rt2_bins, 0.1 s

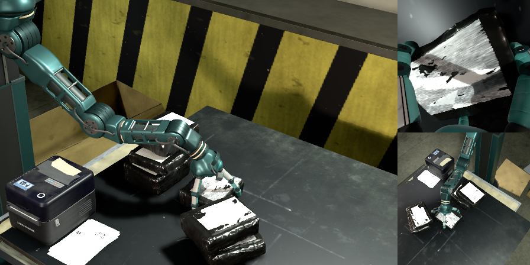R 677 197 845, 14 9 -99, -84 -52 -17, 148, tips 0 -86 150, 71 41 151, -84 48 143. Camera 1448 -1010 1909, -49 71 -51, 81 58 4

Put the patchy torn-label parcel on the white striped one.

0 128 128 128 128 128 128 4 128 129 128 128 128 128 128 128 128
